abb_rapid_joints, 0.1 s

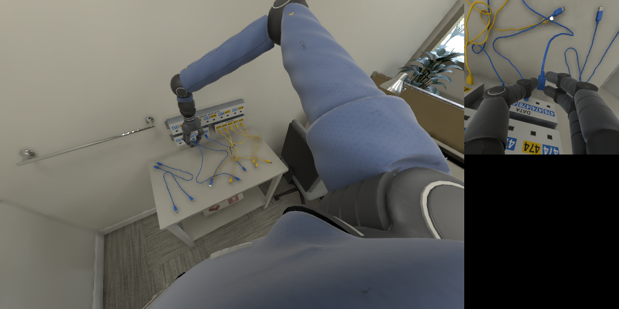R joints 103 26 -125 98 -57 5 54, 800 -132 234, 5 2 -100, -29 96 0, 9, tips 0 -17 176, 15 15 177, -15 14 177. Torso joints 882. Base. Head -27 51. Camera 127 -39 911, 56 -28 -78, -45 -89 0
MoveAbsJ [103.2,26.0,-125.3,97.8,-57.5,5.1,53.8], vmax, fine, tool0;
g_MoveTo 9.1;
Set_thumb [0.0,-16.7,176.0];
Set_index [15.2,15.4,177.5];
Set_middle [-15.2,14.3,177.4];
Set_torso [881.5];
Set_base [0.0,0.0,0.0];
Set_head [-26.9,51.0];

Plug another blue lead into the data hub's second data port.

MoveAbsJ [99.8,26.3,-126.3,91.2,-56.1,5.3,57.3], vmax, fine, tool0;
g_MoveTo 0.0;
Set_thumb [0.0,-1.5,169.6];
Set_index [15.2,2.1,172.2];
Set_middle [-15.2,3.0,173.1];
Set_base [0.0,0.1,0.0];
